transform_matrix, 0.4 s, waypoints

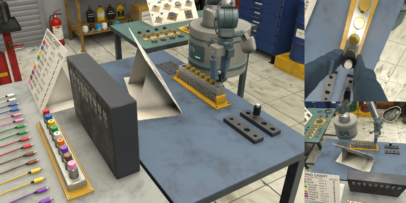R 334 436 132, -2 -2 -100, -100 0 2, 27. Base. Camera 1175 1394 726, -40 -77 -50, -88 47 -2
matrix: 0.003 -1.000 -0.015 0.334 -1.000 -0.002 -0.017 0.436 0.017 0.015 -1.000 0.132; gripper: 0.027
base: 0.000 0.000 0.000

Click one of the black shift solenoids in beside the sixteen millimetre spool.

matrix: 0.002 -1.000 -0.014 0.334 -1.000 -0.002 -0.015 0.436 0.015 0.014 -1.000 0.103; gripper: 0.000
